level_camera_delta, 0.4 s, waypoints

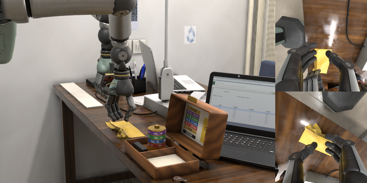R -59 465 1484, 0 100 1, -84 0 55, 21, tips 0 -20 145, 23 20 146, 0 19 146, -23 19 146. L -118 415 1644, 0 100 0, 92 0 38, 24, tips 0 22 145, 23 -20 147, 0 -20 146, -23 -20 147. Base. Camera 529, 0 24 97, 100 0 0

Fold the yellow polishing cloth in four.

R501505475500444500502t500499500i500500500m500500500r500500500 L501526452500500500501t500500500i500500500m500500500r500500500 B500500500
